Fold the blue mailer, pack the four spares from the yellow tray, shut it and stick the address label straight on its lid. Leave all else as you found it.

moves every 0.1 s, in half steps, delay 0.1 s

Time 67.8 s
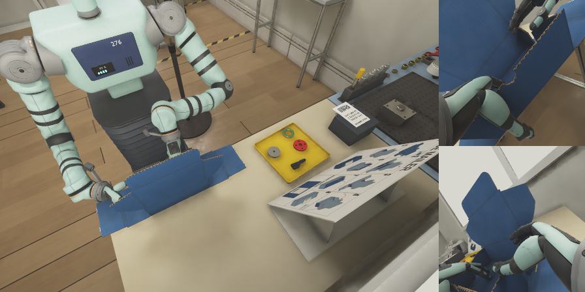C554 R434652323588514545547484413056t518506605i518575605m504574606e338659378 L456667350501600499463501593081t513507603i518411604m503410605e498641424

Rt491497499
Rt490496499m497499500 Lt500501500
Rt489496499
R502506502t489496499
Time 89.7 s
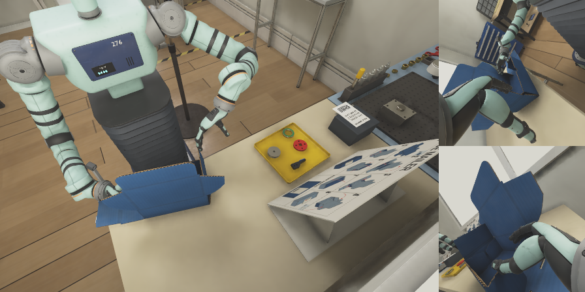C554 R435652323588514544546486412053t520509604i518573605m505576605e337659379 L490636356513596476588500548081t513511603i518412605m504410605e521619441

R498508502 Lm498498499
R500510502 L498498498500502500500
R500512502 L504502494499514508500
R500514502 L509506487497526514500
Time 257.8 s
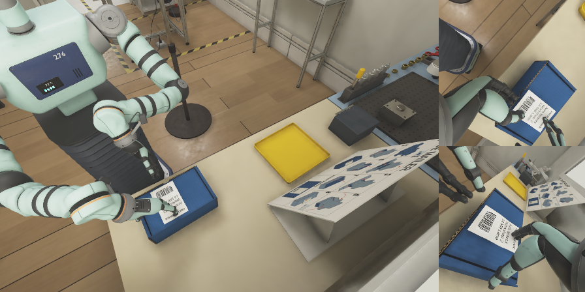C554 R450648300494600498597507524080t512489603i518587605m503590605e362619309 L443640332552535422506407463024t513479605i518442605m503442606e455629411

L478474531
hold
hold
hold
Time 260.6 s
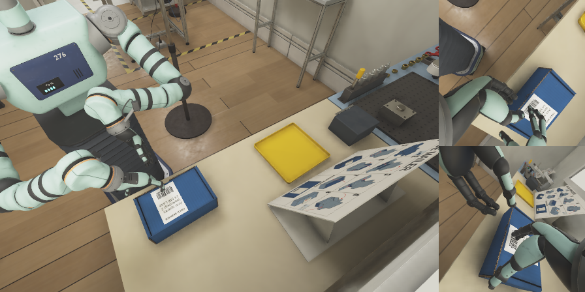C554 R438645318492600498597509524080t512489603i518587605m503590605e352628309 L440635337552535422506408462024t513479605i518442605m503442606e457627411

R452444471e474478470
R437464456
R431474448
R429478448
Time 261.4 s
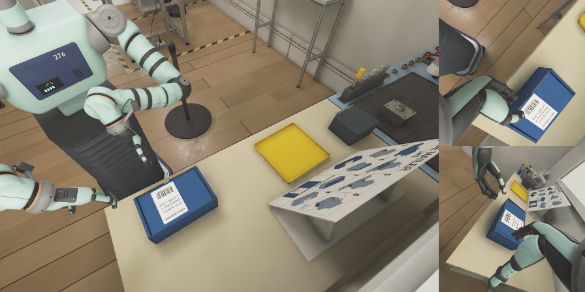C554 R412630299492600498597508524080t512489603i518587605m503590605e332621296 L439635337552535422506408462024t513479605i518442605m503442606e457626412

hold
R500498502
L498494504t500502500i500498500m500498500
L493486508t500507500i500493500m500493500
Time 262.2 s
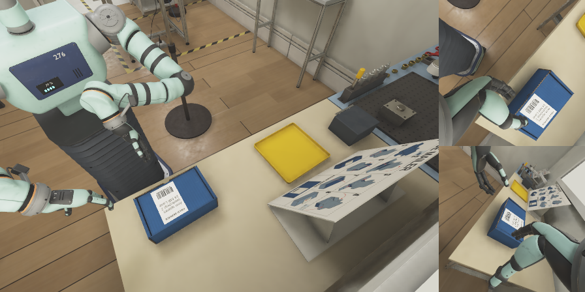C554 R412630299492600498597509524080t512489603i518587605m503590605e331620296 L438632340552535422506407463053t512493605i518428606m503428606e461621411

L491476515m500494499e518462495
L495484510
hold
L498496502
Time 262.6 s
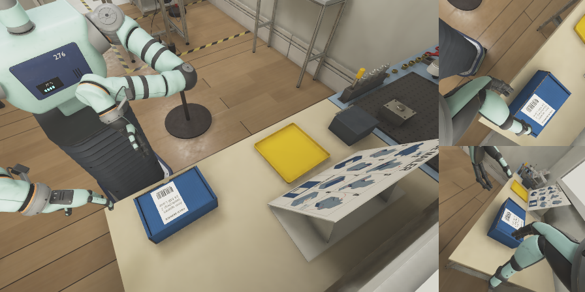C554 R412630299492600498597509524080t512489603i518587605m503590605e331620296 L436628342552535422506408462070t512502605i518420606m503419605e465613409

hold
hold
hold
hold
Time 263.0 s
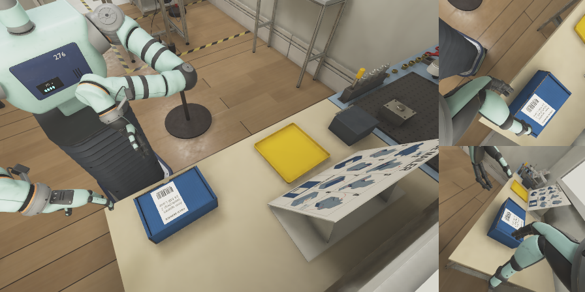C554 R412630299492600498597509524080t512489603i518587605m503590605e331620296 L436628342552535422506408462070t512502605i518420606m503419605e465613409

hold
hold
hold
hold
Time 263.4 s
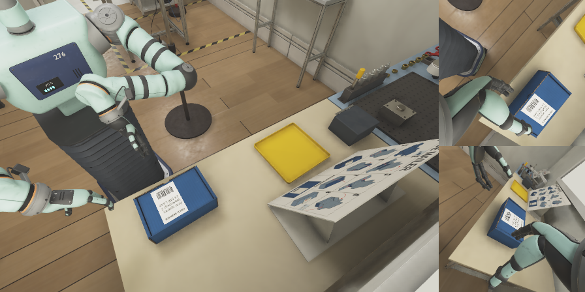C554 R412630299492600498597509524080t512489603i518587605m503590605e331620296 L436628342552535422506408462070t512502605i518420606m503419605e465613409

done
